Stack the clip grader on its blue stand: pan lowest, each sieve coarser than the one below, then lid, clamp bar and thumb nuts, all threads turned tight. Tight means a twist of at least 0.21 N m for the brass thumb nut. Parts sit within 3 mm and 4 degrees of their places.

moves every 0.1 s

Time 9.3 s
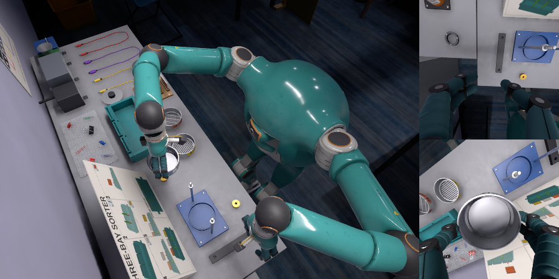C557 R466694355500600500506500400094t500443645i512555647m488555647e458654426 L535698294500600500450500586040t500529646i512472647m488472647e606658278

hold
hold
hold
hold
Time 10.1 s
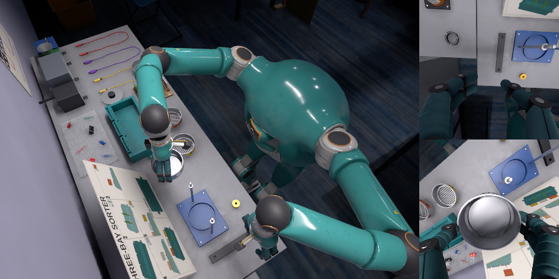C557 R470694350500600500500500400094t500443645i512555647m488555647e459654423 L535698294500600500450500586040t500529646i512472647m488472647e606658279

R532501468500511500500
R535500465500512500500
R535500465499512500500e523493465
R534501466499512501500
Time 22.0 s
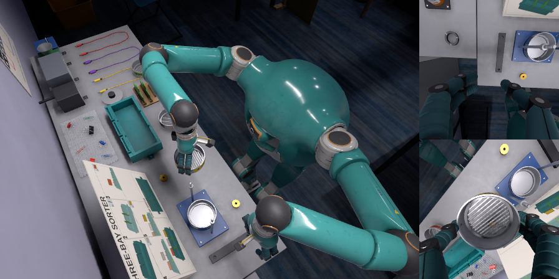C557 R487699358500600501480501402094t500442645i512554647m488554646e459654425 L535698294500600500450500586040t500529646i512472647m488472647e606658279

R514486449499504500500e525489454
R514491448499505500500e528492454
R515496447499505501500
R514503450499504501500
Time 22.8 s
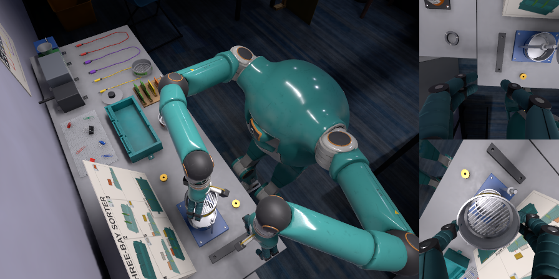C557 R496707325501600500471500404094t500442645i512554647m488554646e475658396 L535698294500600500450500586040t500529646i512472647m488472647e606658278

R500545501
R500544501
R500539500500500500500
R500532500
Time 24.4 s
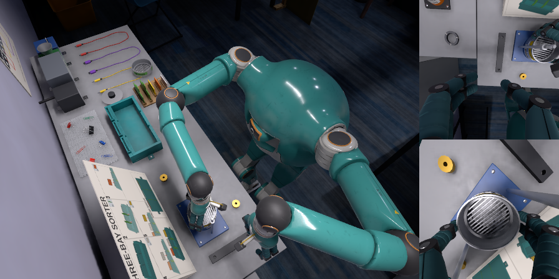C557 R496734325500600500471500404098t500440645i512555646m488555646e472672395 L535698294500600500450500586040t500529646i512472647m488472647e606658278

Rt500496500i500504500m500504500
Ri500506500m500506500
R500498500
R500486500
R500471500e502482502
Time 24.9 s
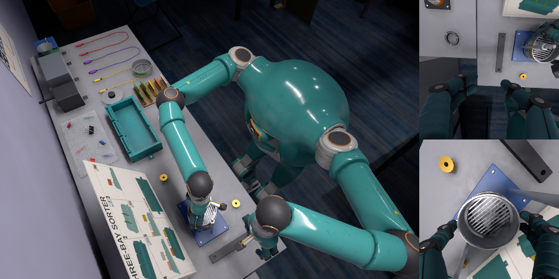C557 R496732325500600500471500404108t500436645i512562647m488561646e472671396 L535698294500600500450500586040t500529646i512472647m488472647e606658278

R500456500t500501500e504475502
R500447500e506472502
R500444500e509472500
R498447503e508472503
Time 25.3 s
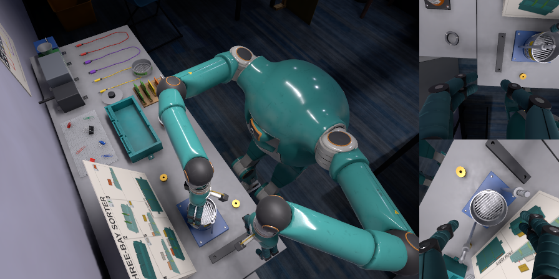C557 R496711325500600500471500404108t500437645i512562647m488562646e474659396 L535698294500600500449500586040t500529646i512472647m488472647e606658278

R492460519500499500500
R486474535500497500500t500498500i500502500m500502500
R480490547501496500500
R479499551501495500500m500502500
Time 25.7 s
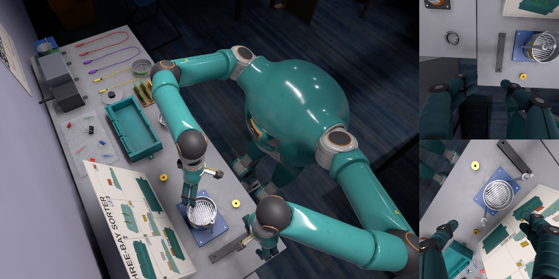C557 R491698338500600500474500403110t500436645i512563647m488563646e467653408 L535698294500600500450500586040t500529646i512472647m488472647e606658279

R479504552501495500500e473502550
R479504552500496500500e477502551
R479506552501496499500e480505553
R479507552501495499500e485504553
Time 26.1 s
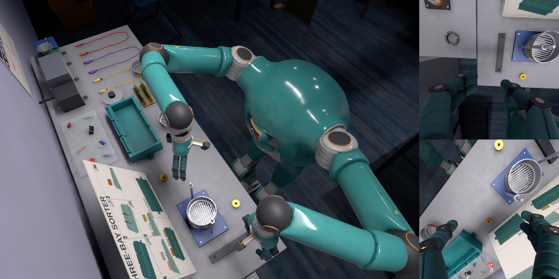C557 R481700360500600499481499402112t500435645i512564647m488564646e457654430 L535698294500600500449500586040t500529646i512472647m488472647e606658279

R479510551501495499500e488508554
R479509551501496500500e492508556
R479510551501496500500
R479510551501495500500
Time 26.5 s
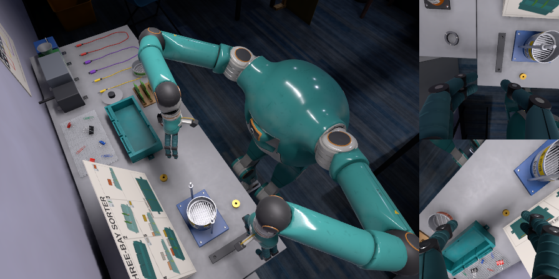C557 R472704382500600499487499401112t500435645i512564647m488564646e453658454 L535698294500600500450500586040t500529646i512472647m488472647e606658278

R479510551501495500500
R480510551501496500500
R479510551500496500500
R479510551500496500500
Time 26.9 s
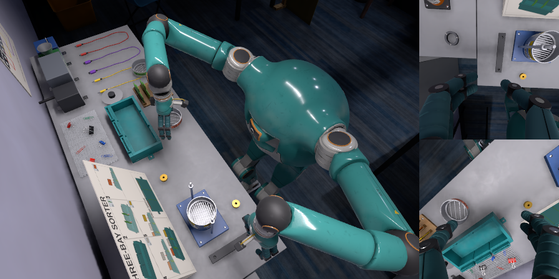C557 R463709405500600499494499400112t500435645i512564647m488564646e458661479 L535698294500600500450500586040t500529646i512472647m488472647e606658278

R479510551501496499500
R480510551501495499500
R480510551500495500500
R479510551500496501500
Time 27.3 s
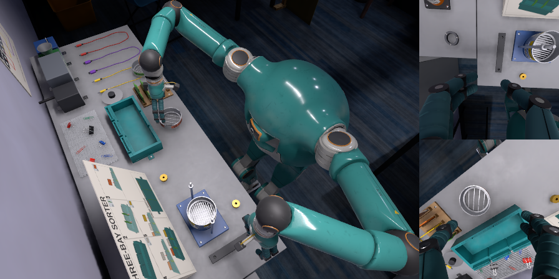C557 R454713427500600499501499400112t500435645i512564647m488564646e470660500 L535698294500600500450500586040t500529646i512472647m488472647e606658278

R479510551500496500500
R479510551501495500500
R479510550501495500500e529497523
R479510550500496500500
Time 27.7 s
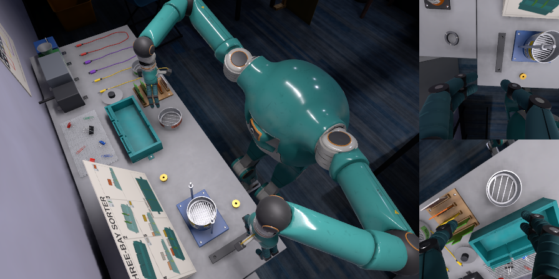C557 R445717449500600500508500400112t500435645i512564647m488564646e484658512 L535698294500600500449500586040t500529646i512472647m488472647e606658279

R479510551500496500500
R480510551501495500500
R479510551500495501500
R479510551500495501500
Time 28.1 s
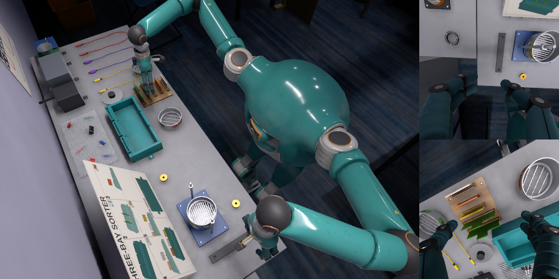C557 R436722471500600499515499401112t500435645i512564647m488564646e494656518 L535698294500600500450500586040t500529646i512472647m488472647e606658279

R479510551501496500500e508502505
R479510551501496500500e504504503
R479510551500495501500
R479510551500495501500
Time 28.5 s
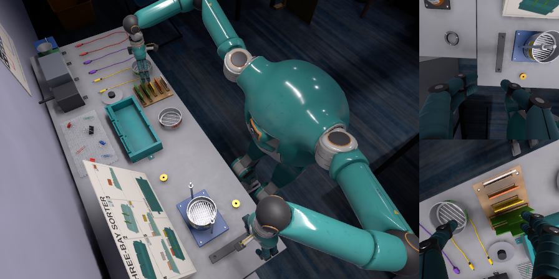C557 R427726493500600499521499402112t500435645i512564647m488564646e496657519 L535698294500600500450500586040t500529646i512472647m488472647e606659278

R479510550500495500500
R480510548501496500500
R484509538501497501500
R489507527501497501500
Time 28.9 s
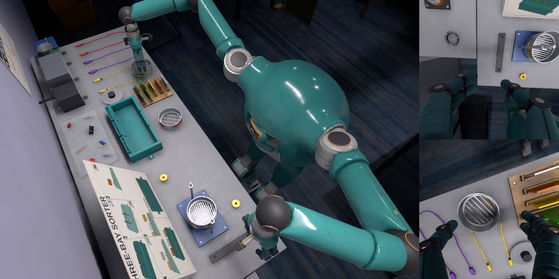C557 R419730513500600499527499404112t500435645i512564647m488564646e492658517 L535698294500600500450500586040t500529646i512472647m488472647e606659278

R494503514
R498501504
hold
hold
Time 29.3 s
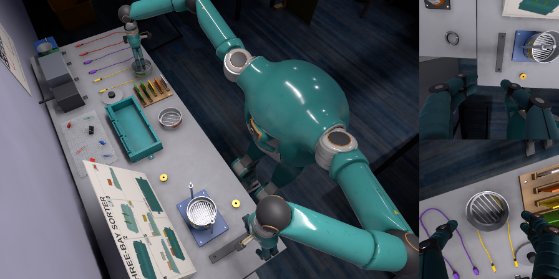C557 R417731517500600500528500404112t500435645i512564647m488564646e490659516 L535698294500600500450500586040t500529646i512472647m488472647e606659278

hold
hold
hold
R500510502
R500519503
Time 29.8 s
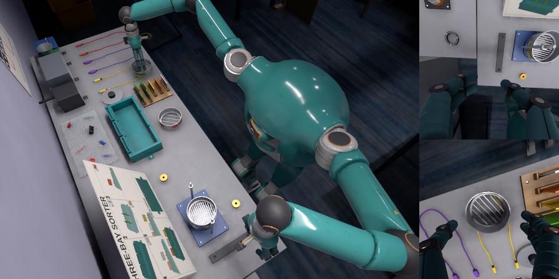C557 R417734517500600500528500404112t500435645i512564647m488564646e490659516 L535698294500600500450500586040t500529646i512472647m488472647e606659278

R500525502
R500525501
R500521500
R500514501
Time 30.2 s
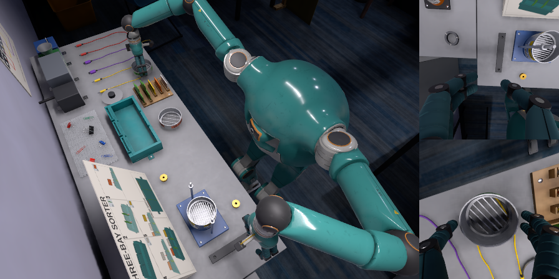C557 R417743517500600500528500404112t500435645i512564647m488564646e488660515 L535698294500600500450500586040t500529646i512472647m488472647e606659278

R500507500
hold
hold
Rt500506500i500496500m500495500
Rt500507500i500495500
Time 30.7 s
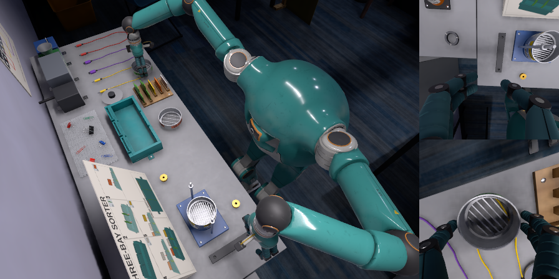C557 R417744517500600500528500404106t500438645i512562647m488561646e487660515 L535698294500600500450500586040t500529646i512472647m488472647e606659278

Ri500495500m500495500
Ri500495500m500495500
Ri500495500m500494500
Rt500496500i500495500m500494500
Ri500499500m500499500
